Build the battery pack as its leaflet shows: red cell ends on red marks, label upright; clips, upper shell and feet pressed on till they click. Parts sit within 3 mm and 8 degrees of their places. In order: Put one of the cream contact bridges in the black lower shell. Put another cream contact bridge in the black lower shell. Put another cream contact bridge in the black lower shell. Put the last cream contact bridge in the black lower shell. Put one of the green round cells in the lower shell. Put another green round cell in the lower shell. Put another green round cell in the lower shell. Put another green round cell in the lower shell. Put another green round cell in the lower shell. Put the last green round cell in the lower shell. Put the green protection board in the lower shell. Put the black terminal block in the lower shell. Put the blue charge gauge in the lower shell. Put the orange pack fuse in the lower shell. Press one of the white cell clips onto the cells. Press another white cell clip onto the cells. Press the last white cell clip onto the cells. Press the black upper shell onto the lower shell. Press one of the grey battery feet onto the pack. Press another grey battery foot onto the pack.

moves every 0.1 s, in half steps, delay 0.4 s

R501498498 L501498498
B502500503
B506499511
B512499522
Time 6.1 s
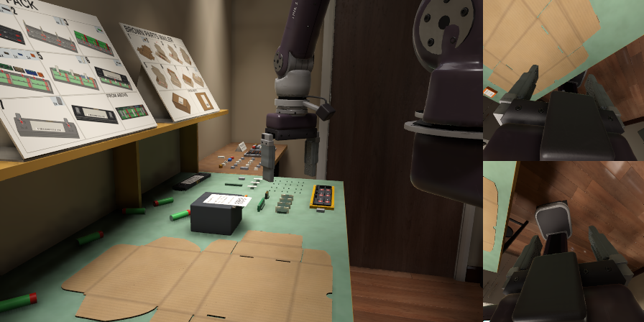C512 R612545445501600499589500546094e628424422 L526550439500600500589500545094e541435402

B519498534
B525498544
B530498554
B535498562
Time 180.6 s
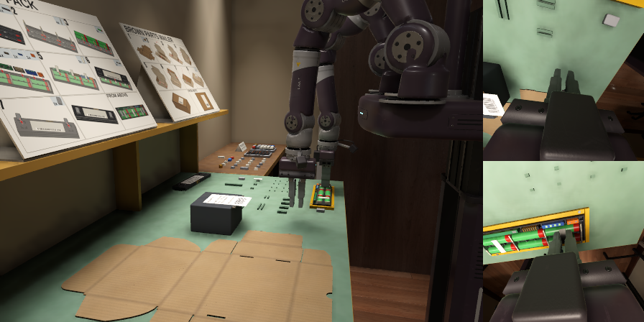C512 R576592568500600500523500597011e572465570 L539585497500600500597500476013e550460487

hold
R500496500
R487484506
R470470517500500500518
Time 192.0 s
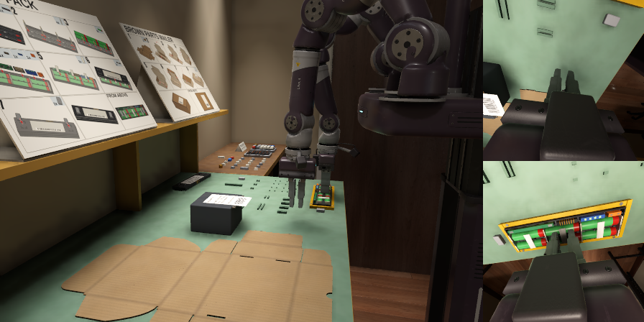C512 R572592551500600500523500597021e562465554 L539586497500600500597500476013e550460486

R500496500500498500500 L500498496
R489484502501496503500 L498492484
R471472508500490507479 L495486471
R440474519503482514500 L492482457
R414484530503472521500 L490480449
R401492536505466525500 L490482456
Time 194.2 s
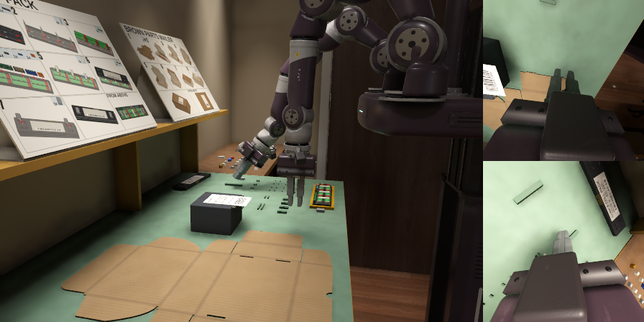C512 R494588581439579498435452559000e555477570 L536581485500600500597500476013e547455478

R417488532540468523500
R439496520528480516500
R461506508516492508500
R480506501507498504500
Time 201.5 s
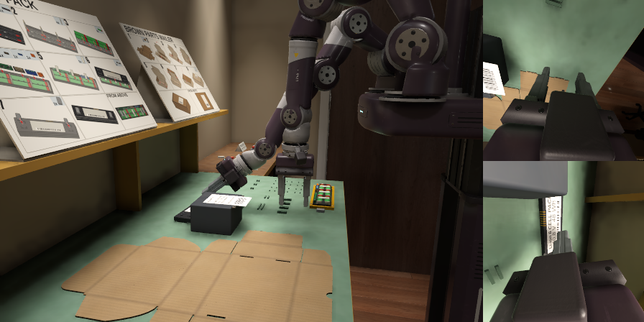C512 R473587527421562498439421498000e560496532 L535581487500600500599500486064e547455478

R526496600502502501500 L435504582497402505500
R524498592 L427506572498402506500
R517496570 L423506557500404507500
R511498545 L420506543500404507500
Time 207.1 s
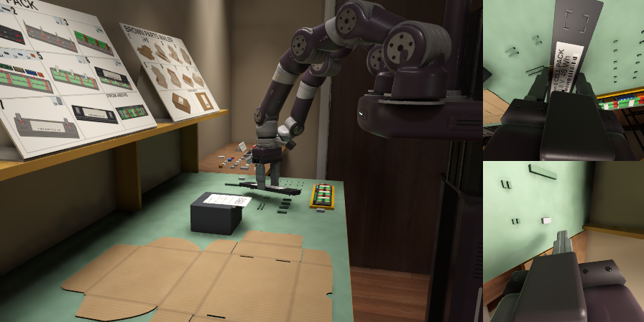C512 R507580614421562498438421498000e575485588 L526586546504600492578501562054e549477511

L566504519508554495500
L540510512507532497500
L518508505504514498500
hold
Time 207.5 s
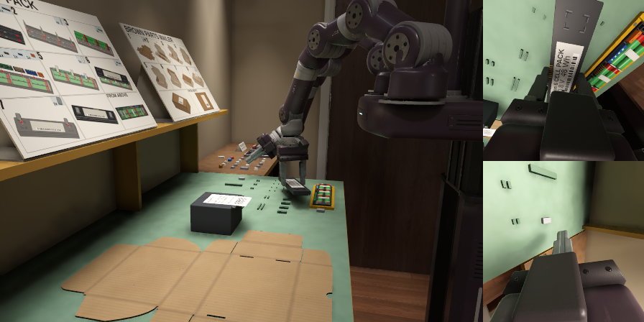C512 R507580614421562498438421498000e575485588 L547585553506600495600494504054e561473516

hold
hold
hold
hold
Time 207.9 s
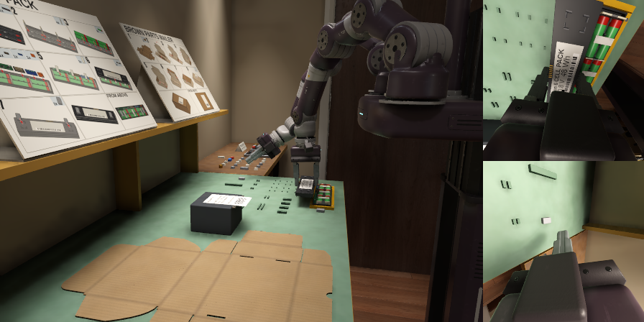C512 R507580614421562498438421498000e575485588 L557587556507600498597493476054e566473518

L518498495
L534500491
L549500486499500497500
L556502484497500493500
L546504487497500491500
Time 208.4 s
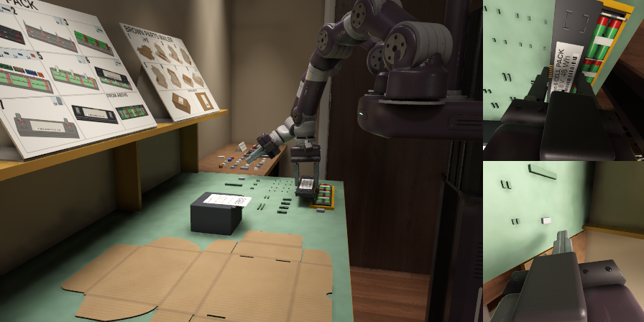C512 R507580614421562498438421498000e575485588 L557587556507600498597492476054e566473518

L533506490498500489500
L518504495498500492500
hold
hold
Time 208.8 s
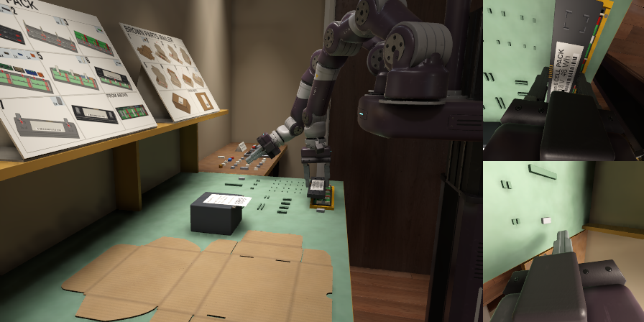C512 R507580614421562498438421498000e575485588 L567587554510599497596490476054e571472518

hold
hold
L499502497501500498500
L499506497499500497500
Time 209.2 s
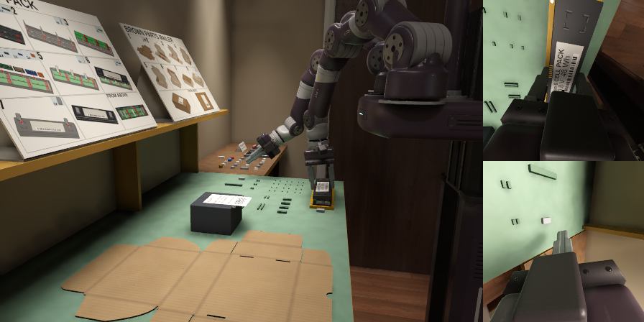C512 R507580614421562498438421498000e575485588 L570588553514599496596485476054e571473519

L502508497499500497500
hold
L504500498
L507498497
hold
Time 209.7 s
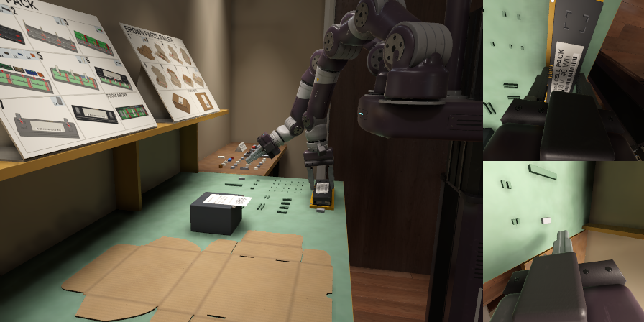C512 R507580614421562498438421498000e575485588 L570589553515599495596484476054e571474519

L504500498501500506500
L502502497503500514500
L502502497503500514500
L501502498503500507500
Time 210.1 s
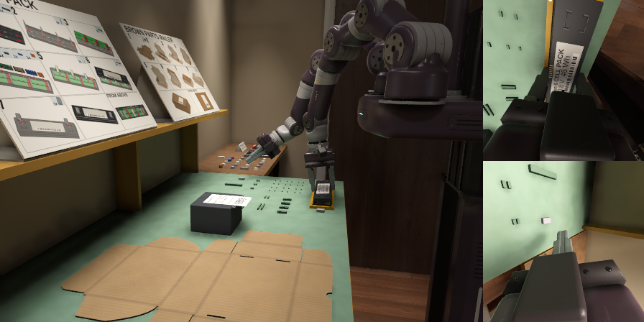C512 R507580614421562498438421498000e575485588 L570590553516599495596484476054e571475519

L500504500
L499506497
L499506497
hold
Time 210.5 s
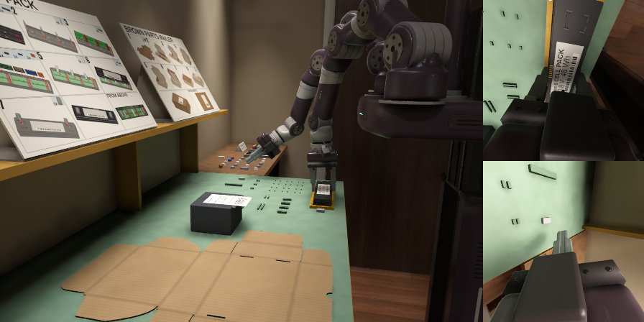C512 R507580614421562498438421498000e575485588 L571591553508600497597491476054e574474519

hold
hold
L502500497
L502506497
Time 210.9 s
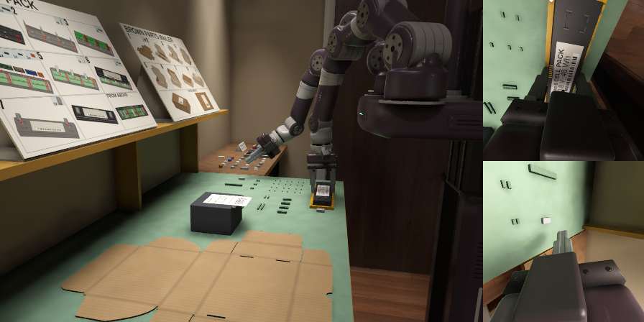C512 R507580614421562498438421498000e575485588 L570592553508600498597491476054e574475519

L502510497
L502514497
L502516497
L502518497
hold
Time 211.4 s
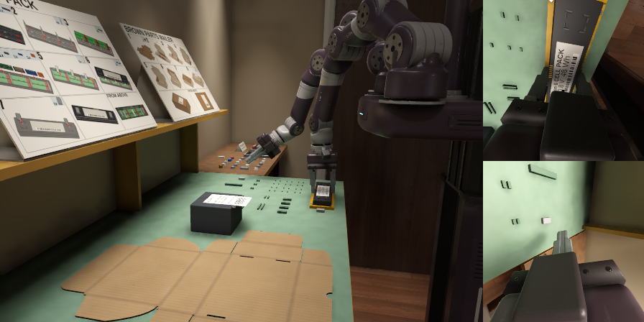C512 R507580614421562498438421498000e575485588 L570592553508600498597492476054e574475519

hold
hold
L500518496
hold
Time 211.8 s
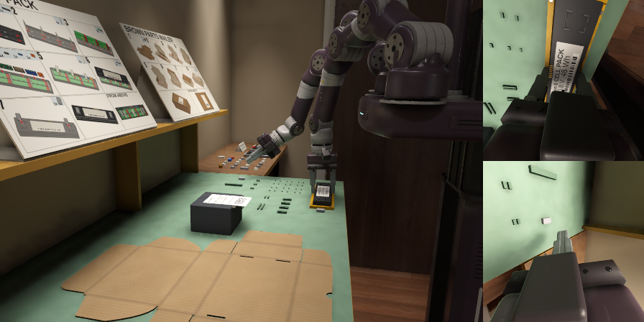C512 R507580614421562498438421498000e574485588 L570592553508600498597492476054e574475520

hold
L502508494
L502498494
L502496494
L503496495498500499514
hold
L502496497500500500500
hold
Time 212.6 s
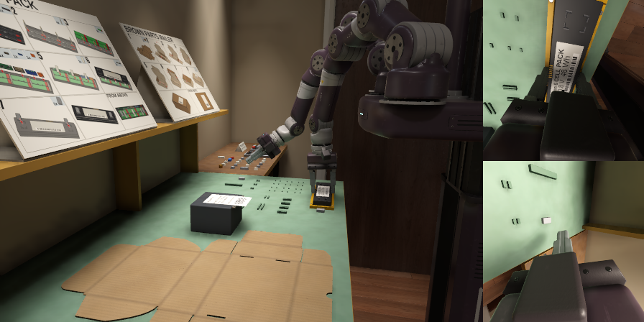C512 R507581614421562498438421498000e575485588 L570592553508600498597492475054e574475519

L500500500
hold
L500496496
L500476493501500503500
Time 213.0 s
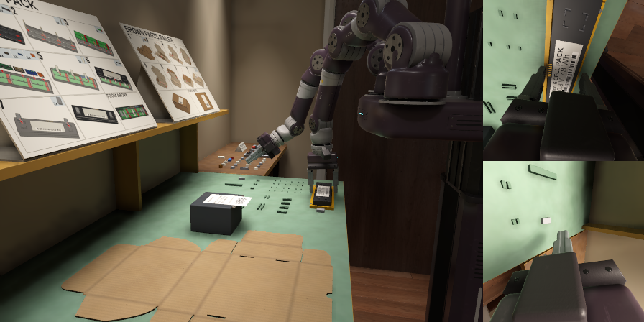C512 R507580614421562498438421498000e575485588 L571592553508600497597491476068e574475519

L498458484500500504500
L488464452499502509500
L479482415500504512483
L474496393502506508500
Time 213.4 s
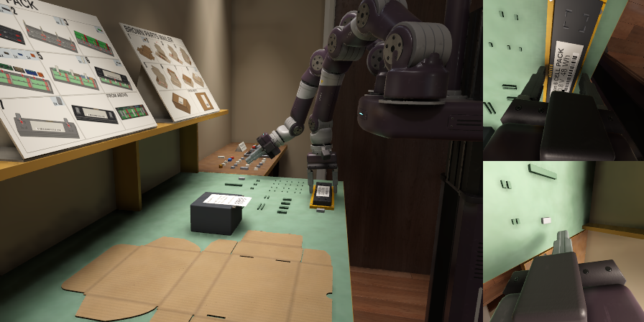C512 R507580614421562498438421498000e575485588 L570592553508600497597491476068e574475519

L473502390502506504500
L474506396502504504500
L479510408
L487516432502502501500
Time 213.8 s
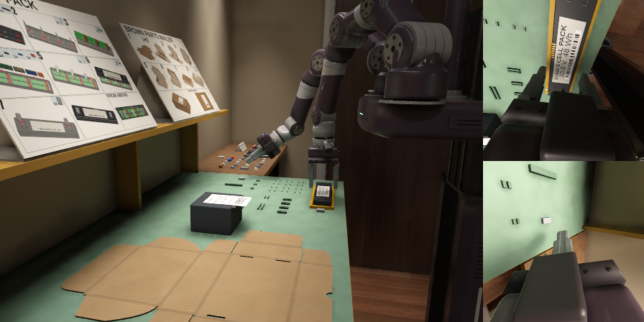C512 R507580614421562498438421498000e575485588 L568586544503600497597497474053e573465516

L491518459
L497514479
Le505506484
hold
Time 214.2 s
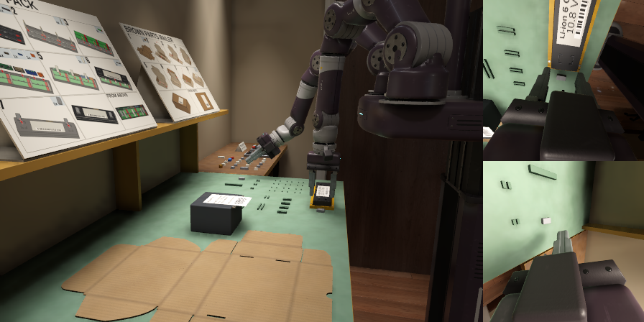C512 R507580614421562498438421498000e575485588 L562587523500600500596500471051e568461509

hold
L499510497500500500494
L498524499
L498528499
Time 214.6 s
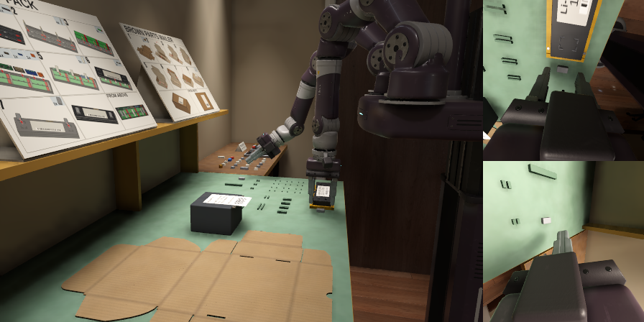C512 R507580614421562498438421498000e575485588 L561590517500600500596500471051e565464507

L501524498500498500500
L501514498
L501504498502500501460
L501498498502500501460
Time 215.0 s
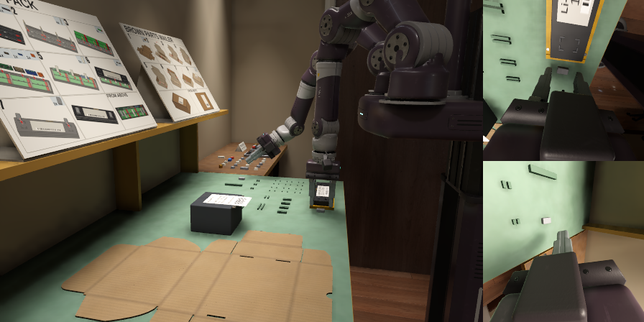C512 R507580614421562498438421498000e575485588 L561592517500600500596500471045e565466508

L501498498500500500490
L501498498500500500490
L501498498500500500490
hold
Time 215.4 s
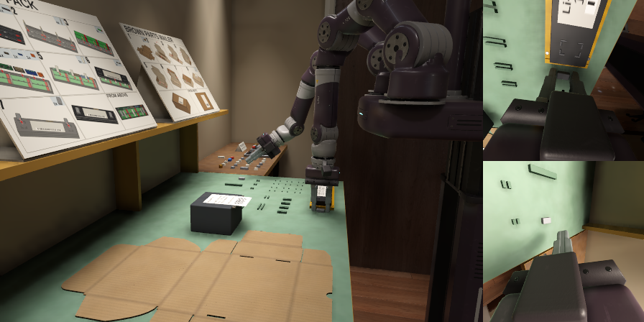C512 R507580614421562498438421498000e575485588 L561596518500600500596500471023e565469508

hold
hold
R502498497501502498540 L501494498
R502498497503512488540 L501474498
R506500494507526474531 L501450498
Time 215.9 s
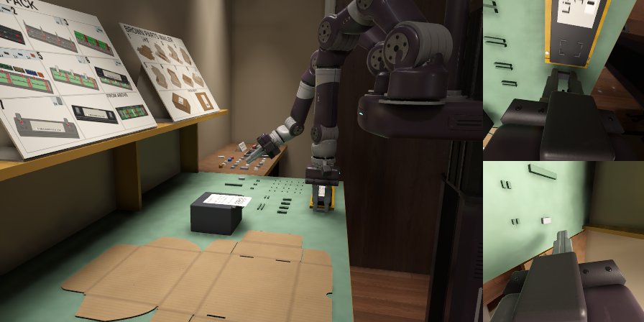C512 R507580614421562498438421498000e575485588 L561596518500600500596500471023e565469508

R508502491515542462500 L502444497
R515504488515554455500 L500452496
R522508481492564461500 L500472496
R525510476469572475500 L500488500
R523512479461568487500 L502498501
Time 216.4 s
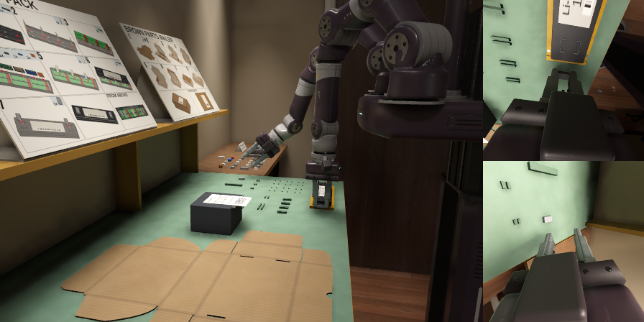C512 R507581614427568506432427502041e573481584 L561591518500600500596500472023e565464507

R520510484463558491500
R519510486464554493500 Le511506476
R522508484462564492500
R526510481460578488500
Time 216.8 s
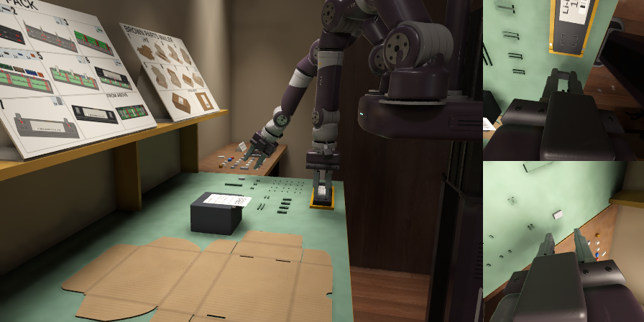C512 R511583611455585528423448537041e570477571 L561584517500600500596500472023e566458505

R511510483460586484500
R490510489463586483500e468522513
R456506502471580482500
R429504511476570482500
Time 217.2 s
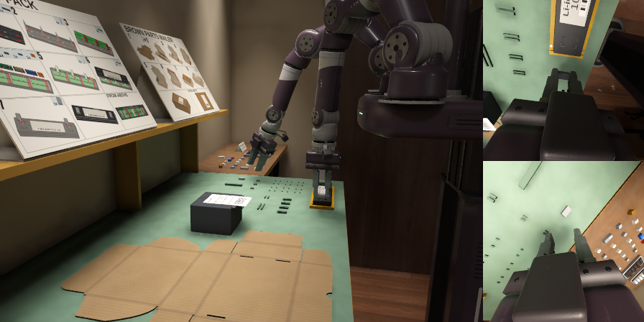C512 R515585608471594520447467578041e558469578 L561584518500600500596500471023e567459502

R432508513485550486500
R457514508494530491500
R482512503498514496500
hold
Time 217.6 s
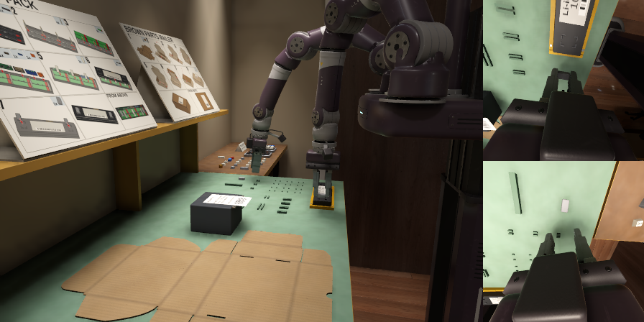C512 R513587607491599506501494600041e551473581 L561584518500600500596500471023e567459503

hold
hold
R501510498502500501494
R501522498
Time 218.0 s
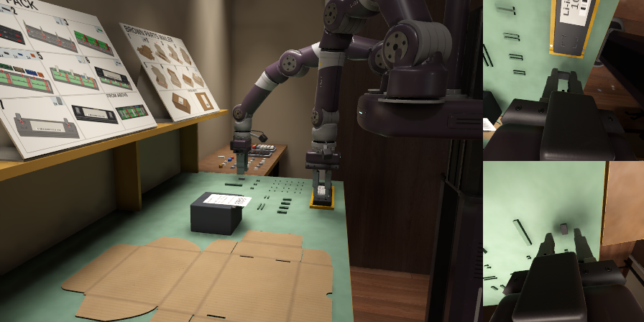C512 R503590609501600500527500596041e547487581 L561584518500600500596500471023e567459503

R503526499500502500500
R502522501
R503514499
hold
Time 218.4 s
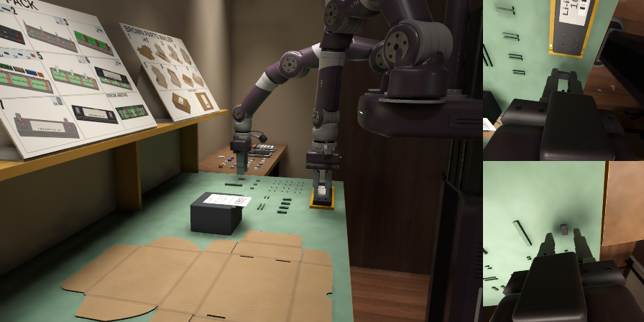C512 R502591609500600500527500596035e547488581 L561584518500600500596500471023e567459503

hold
hold
hold
R501496498502500501465
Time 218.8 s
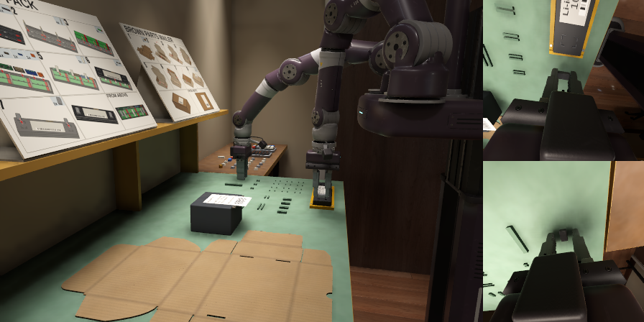C512 R503596609501600500528500596035e547493581 L561584518500600500596500471023e567459503

hold
hold
hold
hold
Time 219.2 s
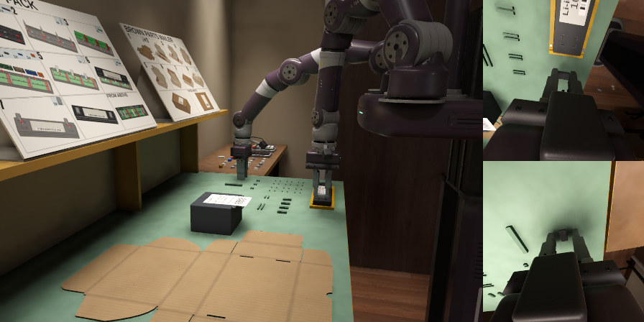C512 R503596609500600500528500596032e547493581 L561584518500600500596500471023e567459503

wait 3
R505488496498500499500
R512472493
R532468483498498496500
R568480465494496491500
R593490455492496490500
R601492451494496491500
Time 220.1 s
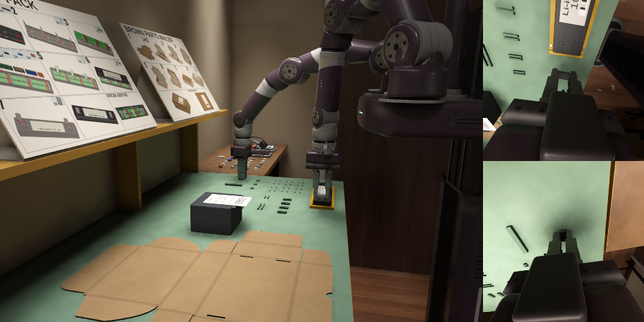C512 R503595609500600500528500596013e547492581 L561584518500600500596500471023e567459503

R602492452495496492500
R602492452498496496500
R601490451498496499500
R602490449500496500500
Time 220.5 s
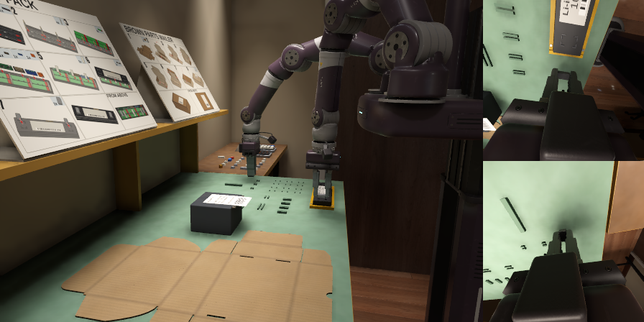C512 R514591604504600497526502597013e549480581 L561584518500600500596500471023e567459503

R602488449500496500500
R601486451502498501500
R599486450502498504500
R599486450504500505500
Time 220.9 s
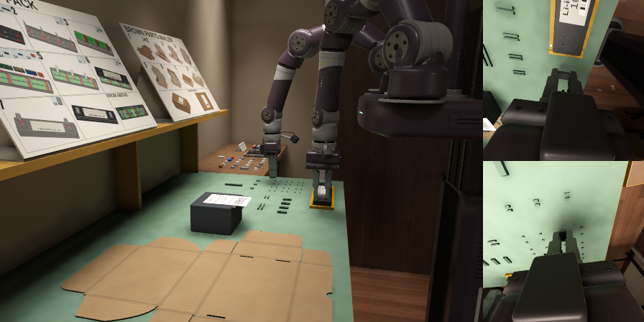C512 R535590594506600496523503597013e555468580 L561584518500600500596500471023e567459503

R596488450504500505500
R588494452504502505500
R570502462
R545512474502502501500
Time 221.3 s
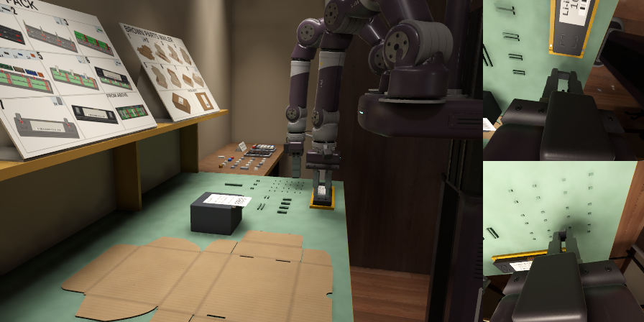C512 R556587584504600497521502598013e562461579 L561584518500600500596500471023e567459503

R523514486
R510508492
hold
hold
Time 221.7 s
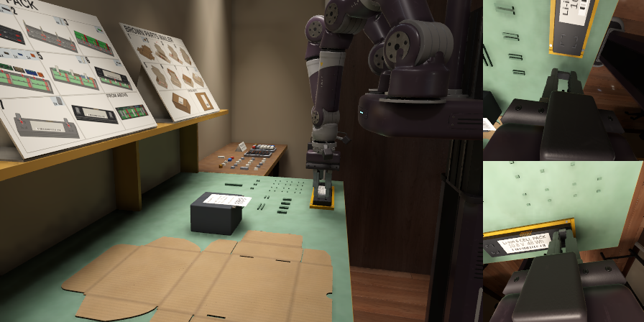C512 R573586575500600500522500597013e568459579 L561584518500600500596500472023e567459503

hold
R501502498
R499508494500502500500
R497514493
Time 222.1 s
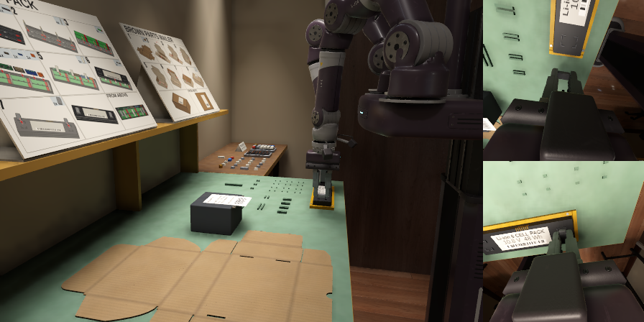C512 R576588573500600500523500597013e568462580 L561584518500600500596500471023e567459503

R499518494
R499520497
R498518496
R498512496
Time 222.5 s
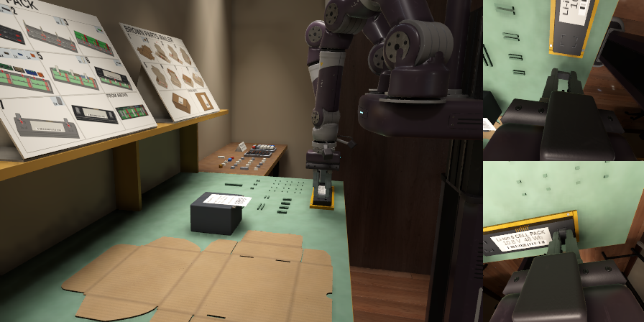C512 R576589573500600500524500597013e568463580 L561584518500600500596500471023e567459503

hold
hold
hold
hold
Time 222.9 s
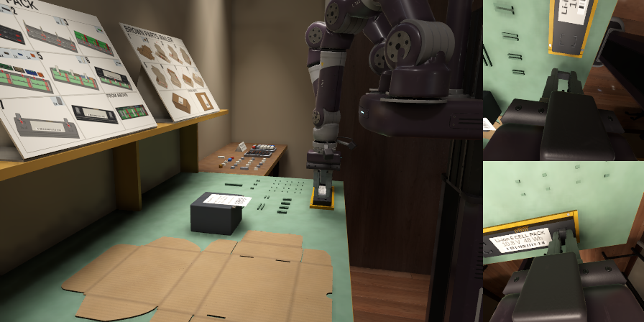C512 R576590573500600501524499597013e568464580 L561584517500600500596500471023e567459503

R498514496
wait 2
R498502496
R498494496
R498492496
R499492497500500500510
R499494497501500503508
hold
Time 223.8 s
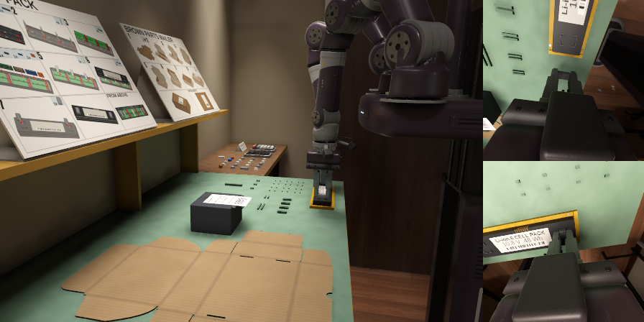C512 R576590573500600500524500597013e567464579 L561584518500600500596500471023e567459503

hold
hold
hold
L502500501
